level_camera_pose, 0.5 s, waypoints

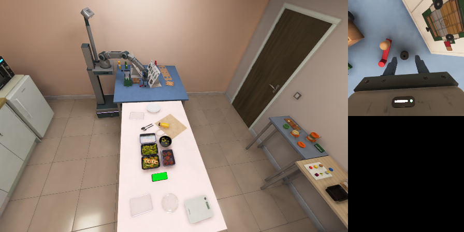R -276 1377 1972, -1 100 -1, 99 1 -10, 50. Base. Camera 1430, 9 72 69, 99 -13 0
R431844743499600499599501490050 B500500500

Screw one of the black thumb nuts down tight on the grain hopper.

R430851743499600498599501489050
